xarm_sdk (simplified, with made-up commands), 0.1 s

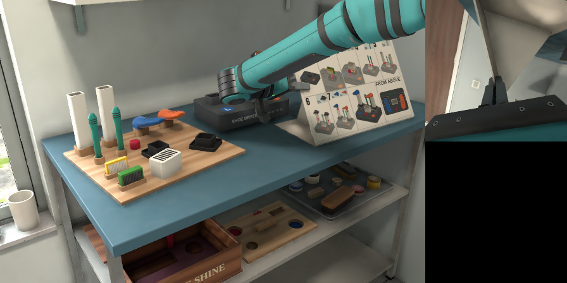R 606 -170 150, -28 -95 -16, 85 -17 -50, 3. Camera -53 698 471, 71 -57 -41, -64 -77 -3
arm.set_servo_cartesian([605.8, -170.2, 149.5, -107.7, 58.4, 148.4])
arm.set_gripper_position(23)

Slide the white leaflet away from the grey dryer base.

arm.set_servo_cartesian([591.4, -214.9, 149.5, -106.7, 58.5, 150.2])
arm.set_gripper_position(3)
